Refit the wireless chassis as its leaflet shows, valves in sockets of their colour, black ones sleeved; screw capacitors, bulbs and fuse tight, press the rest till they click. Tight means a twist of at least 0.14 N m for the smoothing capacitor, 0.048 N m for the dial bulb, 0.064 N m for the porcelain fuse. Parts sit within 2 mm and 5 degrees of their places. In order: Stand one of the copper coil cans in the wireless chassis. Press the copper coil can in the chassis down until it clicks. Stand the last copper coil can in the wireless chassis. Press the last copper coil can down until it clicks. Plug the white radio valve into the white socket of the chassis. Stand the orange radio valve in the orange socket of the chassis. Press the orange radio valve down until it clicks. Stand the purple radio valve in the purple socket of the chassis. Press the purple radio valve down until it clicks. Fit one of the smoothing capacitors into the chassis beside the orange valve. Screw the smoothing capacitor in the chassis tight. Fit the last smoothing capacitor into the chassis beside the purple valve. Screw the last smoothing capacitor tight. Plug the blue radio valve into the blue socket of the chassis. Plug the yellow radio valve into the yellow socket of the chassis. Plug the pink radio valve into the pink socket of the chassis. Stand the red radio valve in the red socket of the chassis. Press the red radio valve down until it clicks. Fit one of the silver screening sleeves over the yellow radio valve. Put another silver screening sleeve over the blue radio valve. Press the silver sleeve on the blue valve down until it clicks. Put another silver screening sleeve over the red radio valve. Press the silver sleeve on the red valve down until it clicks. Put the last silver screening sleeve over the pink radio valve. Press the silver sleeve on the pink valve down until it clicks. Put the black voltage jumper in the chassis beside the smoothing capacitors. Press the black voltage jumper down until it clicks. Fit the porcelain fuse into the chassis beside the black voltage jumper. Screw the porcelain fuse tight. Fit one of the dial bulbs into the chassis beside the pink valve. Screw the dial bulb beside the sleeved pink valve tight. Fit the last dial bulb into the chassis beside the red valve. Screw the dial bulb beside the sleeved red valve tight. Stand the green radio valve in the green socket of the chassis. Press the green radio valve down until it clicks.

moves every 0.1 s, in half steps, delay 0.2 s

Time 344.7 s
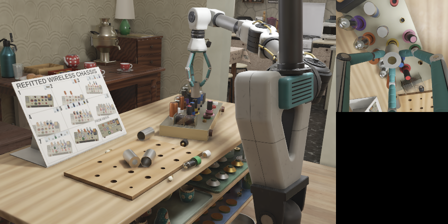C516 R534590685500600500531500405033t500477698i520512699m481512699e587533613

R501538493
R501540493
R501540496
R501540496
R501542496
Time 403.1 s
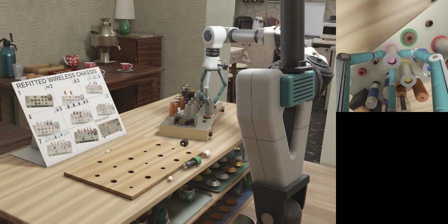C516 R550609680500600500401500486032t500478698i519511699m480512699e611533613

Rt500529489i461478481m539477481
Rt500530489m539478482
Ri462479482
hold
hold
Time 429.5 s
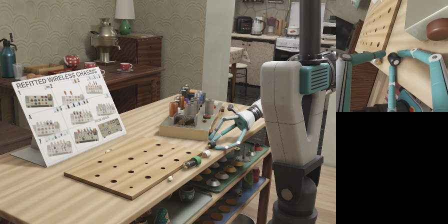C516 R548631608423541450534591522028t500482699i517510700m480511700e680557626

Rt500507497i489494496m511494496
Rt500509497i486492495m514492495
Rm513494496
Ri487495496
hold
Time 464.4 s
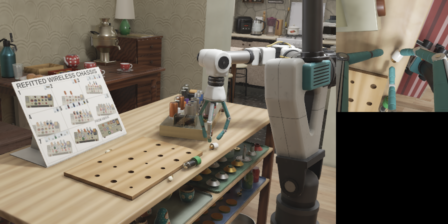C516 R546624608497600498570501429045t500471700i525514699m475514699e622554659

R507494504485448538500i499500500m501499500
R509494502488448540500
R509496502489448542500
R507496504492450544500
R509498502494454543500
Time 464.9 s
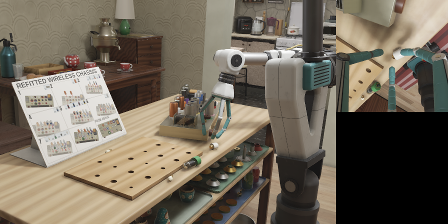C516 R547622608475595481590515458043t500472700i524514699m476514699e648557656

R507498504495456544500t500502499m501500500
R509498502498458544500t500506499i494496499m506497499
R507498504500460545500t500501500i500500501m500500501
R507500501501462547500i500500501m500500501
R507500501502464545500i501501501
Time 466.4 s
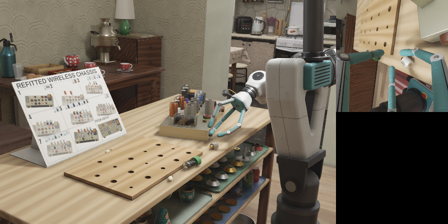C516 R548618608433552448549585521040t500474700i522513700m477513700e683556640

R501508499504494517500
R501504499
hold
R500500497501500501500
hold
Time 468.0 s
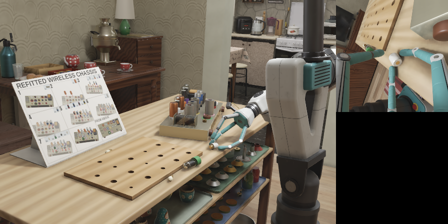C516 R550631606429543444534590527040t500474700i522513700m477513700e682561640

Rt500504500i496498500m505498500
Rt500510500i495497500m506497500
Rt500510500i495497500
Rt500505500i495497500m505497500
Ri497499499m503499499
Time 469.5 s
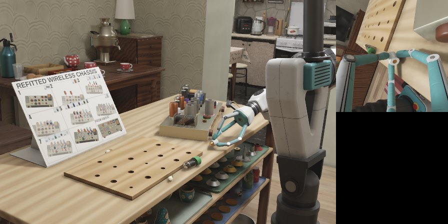C516 R550626606429544444534590527019t500487698i516508699m484507699e683558640

R500470497
hold
hold
hold
hold
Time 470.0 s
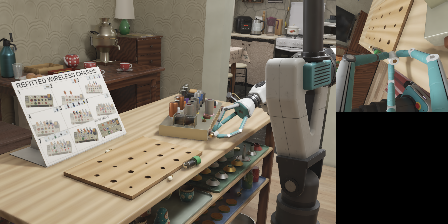C516 R550620606429544444534590527019t500487698i516508699m484508699e684556639

R500480497
R500454500503500500500
R500420506507500495500
R501398514512500492500
R502394534516500488500
R503404556522498485500
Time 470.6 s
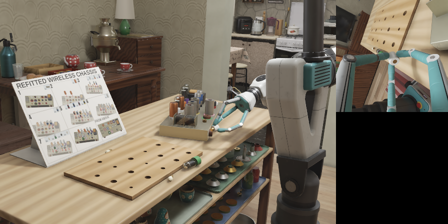C516 R550610607430547446536589530019t500487698i516508699m484508699e687553637

R506424592531498477500
R508442623540496471500
R509458645546496466500
R508470655550494462500e425518554
R509478661550494459500i485495495m516495495e411510557
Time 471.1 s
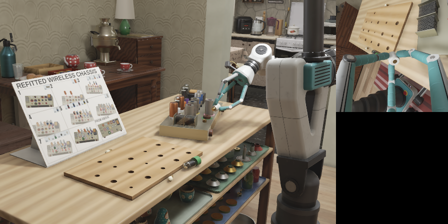C516 R552596624438564455546576546019t500487698i516508699m484508699e685551638

R509482661552492458500
R509486661550492456500
R507490660550490456500
R507494660549490455500
R506498658547490454500
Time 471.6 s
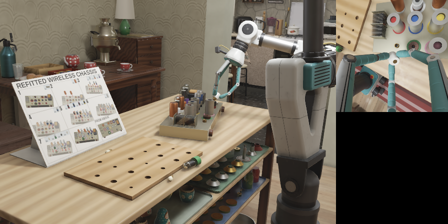C516 R556594662464591482560538571019t500487698i516508699m484508699e664553651

R506500658547490451500
R506504658547488451500
R506510658544488451500
R505516655543488452500e402466514
R508526644536490457500
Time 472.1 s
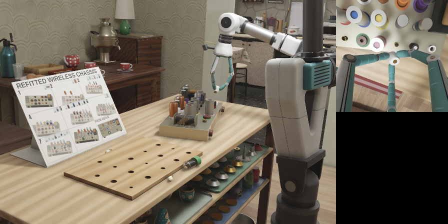C516 R559594697495599510560495580019t500487698i516508699m484508699e642549658

R507536627529490464500
R507554597521492476500t500505498i484496495
R506570568515494484500
R503576538
R501568517m516495495
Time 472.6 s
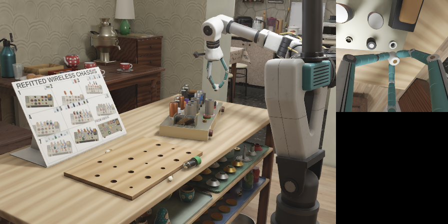C516 R562602722517595527551468580019t500487698i516508699m484508699e627547659

R500546506504498498500t500505499i485496495
hold
hold
hold
hold
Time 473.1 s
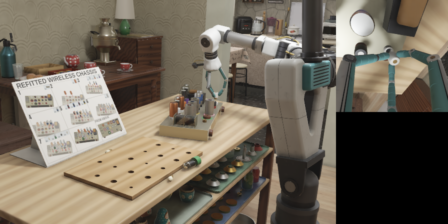C516 R562611725518594530550465579019t500487698i516508699m484508699e627550659

R501506496
R501512496499500501500
R501516496m516496494
R503516497
R501516496499500501500
R501516496
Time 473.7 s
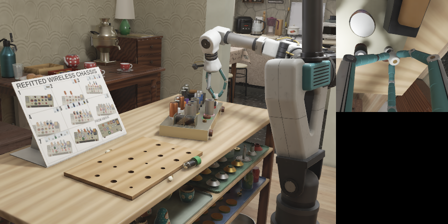C516 R562612725518594530550466580019t500487698i516508699m484508699e627551659

Rm516495495
R500506497
hold
Rt500504499i484495495
hold
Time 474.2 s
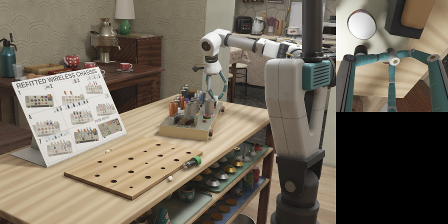C516 R562615725517594529550466580021t500487698i517509699m484509699e628552659

hold
Rt500502499i492498498m508498498
Rt500500499i500500501m500500501
Rt500499500i501500500m499500500
Rt500498500i501501499m499501499
Rt500497500i501501499m499501499
Ri502502500m498502500
Rt500492501i505503500m495503500
Rt500492501
Rt500493501i502502500m498502500
Rt500496501
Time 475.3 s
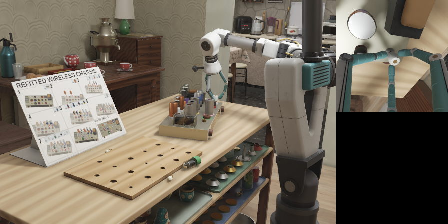C516 R562615725517594529550466580035t500478698i522512699m478512699e627552659

R501498499496500502500
R503498503489500506500
R506496505479500511500t500501500i499499500m500499500
R508496510470500519500t500507498i492495498m508495498
R509496511466500520500t500502500i499499500m501499500
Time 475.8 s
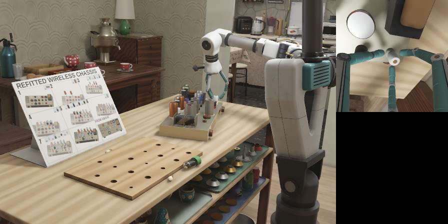C516 R562615725515596524551472581038t500475699i522513699m478513699e627552659

R508498510469500520500t500505499i494497499m506497499
R506498508474500517500t500498501i503501501m497502501
R504498504479500514500i502501501m498501501
R503498503486500509500
R503500500492500506500
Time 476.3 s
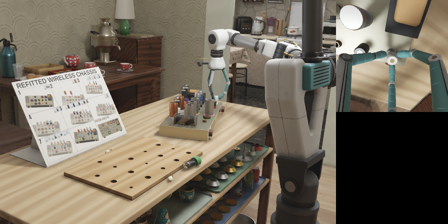C516 R563614726502600503553496585031t500478699i519511699m481511699e623552659

hold
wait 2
Rt500502500i498499500m502499500
Rt500504500i496498500m504498500
Rt500504500
Rt500504500i496498500m504498500
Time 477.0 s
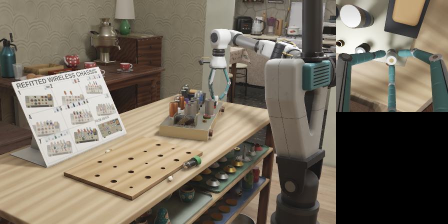C516 R563614727500600500553500585032t500478699i520511699m480511699e622552659

Rt500508498i490494497m510494497
Rt500519493i476486490m524486490
Rt500520492i476486489m525485488
R501500496t500516494i481489492m521488491
R501500496500506500500t500514495i484491493m518488492
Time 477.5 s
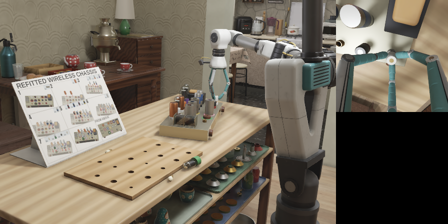C516 R563615727500600500553500585019t500484698i513507698m486509699e622552659

R501500496500538500500t500513496m517489493
R501502496501576499500i484491494
R501502496501606499500
R501500496501620499500
R500500497500624500500
R500500497500618500500t500515495i482490492m519487492
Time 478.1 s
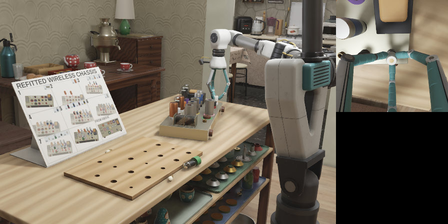C516 R563615727500600500582500557019t500484698i513507698m486509699e622552659

R500500497500586500500t500517494i479489491m521485490
Rt500518494i477487490m524484489
Rt500512496i485492494m516488493
hold
hold
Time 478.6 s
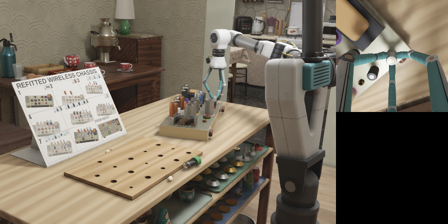C516 R563615727500600499600500498019t500484698i513508698m486509699e621553659

Ri485491494m517488493
R500500494503526503500t500513496i484490493m518487492
R501500493505570507500
R502500491506610508500t500514496i483490493m519486492
R501500493502634507500t500516494i480488491m521484490
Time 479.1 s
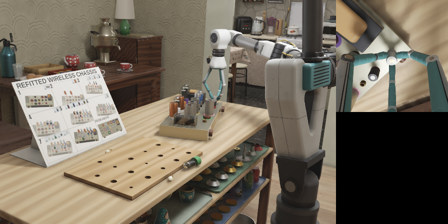C516 R563615727500600500600500491019t500484698i513508698m486509699e623553659

R500500494499644504500t500518494i477487490m524483489
R500500494496646504500t500519493i476487489
R498500496496648504500
R498500496496648504500
R498500496496648504500
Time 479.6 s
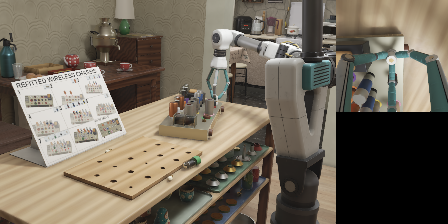C516 R563615726497600502552503415019t500484698i513507698m486509698e626554659

R498500496496648504500m524482488
R498500496496648504500
R500500497496648504500
R500500497496648504500t500520493i475487489
R500500497496648504500
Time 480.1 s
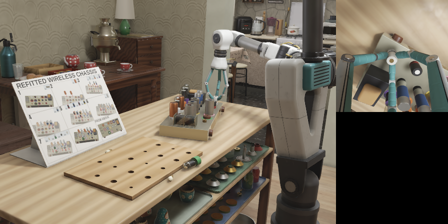C516 R563615726497600502454501411019t500484698i513507698m486509698e626555659

R500500497496648504500
R500500497496648504500
R500500497496648504500
R500500497496648504500
R501500499497622503500
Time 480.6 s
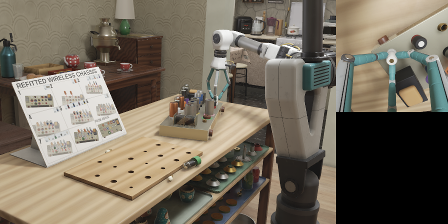C516 R563615726497600503400497494019t500484698i513507698m486509699e626556659

R501500499499578501500
R501500499499538501500
hold
hold
hold
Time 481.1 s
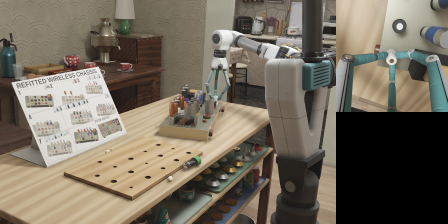C516 R563615726497600503417496555019t500484698i513507698m486508698e626557659

Rt500514495i482490492m518486491
Rt500505499i494497498m506495498
Rt500499500i501500500m499500500
Rt500499500i501501500m499501500
Rt500498500i501501500m498501500
R501500496t500498500i501501500m498501500
Rt500497500i502501500m497501500
Rt500499500m498501500
Rt500499500i502502500
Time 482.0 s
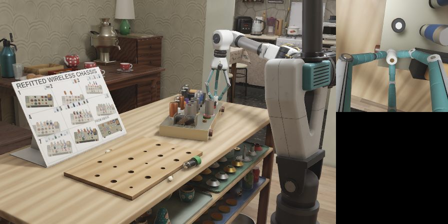C516 R563615726497600503417496556027t500479699i517509699m482510699e626557659

Rt500499500i502502500m499501500
R500500497501492499500t500498501i502502501m498501501
R500500497501456499500t500498501i502501501
R500500497503412497500
R501498496504378498500t500499500
R501498496505364497500
R501498496505358497500
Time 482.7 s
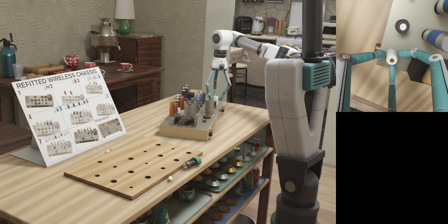C516 R563615726497600502405497531033t500477700i520512700m480512700e626556659

R500500497504356496500
R500500497504356496500
R500500494504356496500
R500500494505356497500
R501500496505356497500
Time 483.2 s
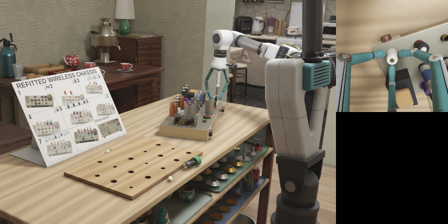C516 R563615726497600502422499438034t500476699i520512700m480512700e626555659

R501500496505356497500
R501500496505356497500
R501500496504356496500
R500500497504356496500
R500498497504356496500
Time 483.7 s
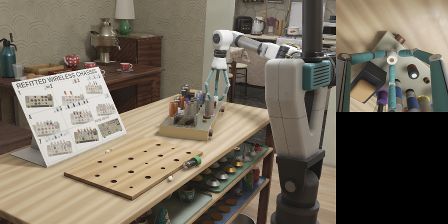C516 R563615726497600503511503401034t500476699i520512700m480512700e627555659

R500498497505356497500
R501498496505356497500
R501500496505356497500
R501500496505356497500
R500500497504356496500
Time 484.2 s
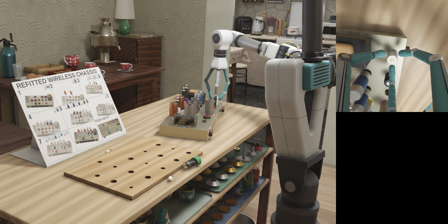C516 R563615726497600503585504447034t500476699i520512700m480512700e626554659

R500500497504356496500
R500500497504356496500
R501500496504356496500
R501500496504356498500
R501500496504356498500
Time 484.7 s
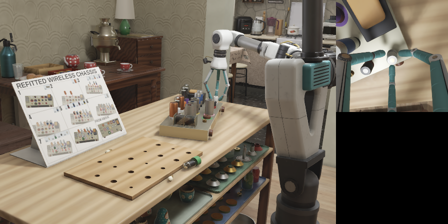C516 R563615726497600503586501552034t500476699i520512700m480512700e626554659

R500500497505356497500
R500500497504356496500
R501500496504364496500
R501500496503402497500
R501500496501444499500
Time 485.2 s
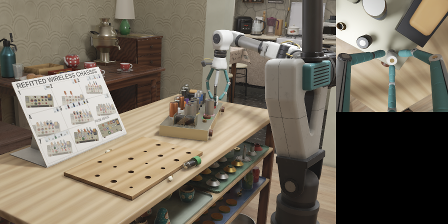C516 R563615726497600503502497600034t500476699i520512700m480512700e627553659

hold
Rt500503500i497498500m503498500
Rt500505500i495497500m505497500
hold
Rt500501500i499499500m501499500
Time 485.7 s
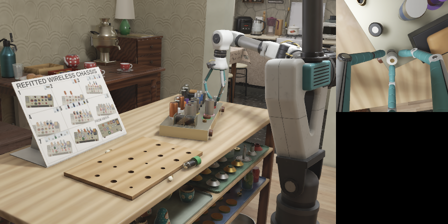C516 R563615726497600502469497595031t500478699i519511700m481511700e627553659

Rt500508497i490494496m511494496
Rt500516494i479488491m521488491
Rt500522492i472484487m528484487
Rt500522492i471483486m529483486
R501498496500508500500t500523491i470482485m531482485
R501498496499544501500t500522492i470482486
R501498496499588501500i471483486m530482486
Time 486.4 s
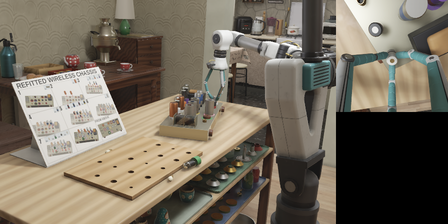C516 R563615726497600502470497595019t500484698i513508699m486508699e627553659

R501498496497622503500t500521492
R501498496497638503500
R501498496496642504500i470485486m528481486
R501498496496644504500
R500498497496644504500
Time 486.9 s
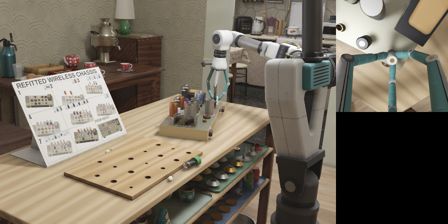C516 R563615726497600503544499590018t500484698i514507699m487509699e627554659

R501498496496644504500
R500498494496644504500
R500498494496644504500
R501498496496644504500
R500498497496644504500i469486486m527480486
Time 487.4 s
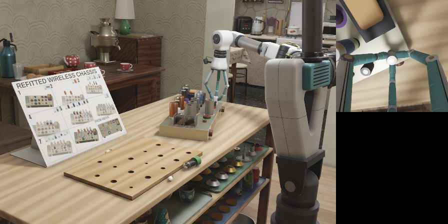C516 R563616726497600502599503512019t500484698i514507699m487509699e627554659

R500498497496644504500
R498498496496644504500
R500498494496644504500
R500498494496644504500
R500498494496644504500
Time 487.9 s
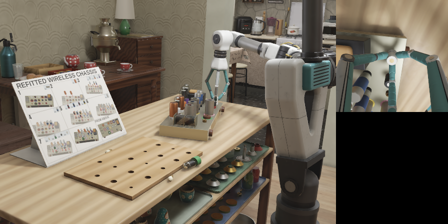C516 R563616726497600502563504423018t500484698i513507698m487508699e627555659

R498498496496644504500
R498498496497644503500
R498498496497644503500
R498498496496644504500
R500498497496644504500
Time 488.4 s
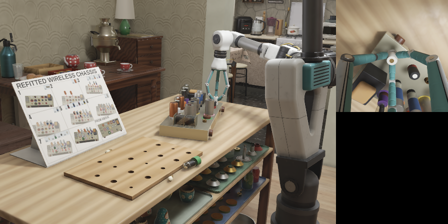C516 R563616726497600503469502405018t500484698i513507698m487508699e626556659

R500498497496644504500
R500498497496644504500
R500498497497644503500
R500498497497644503500i469486486m528480485
R500498497497644503500
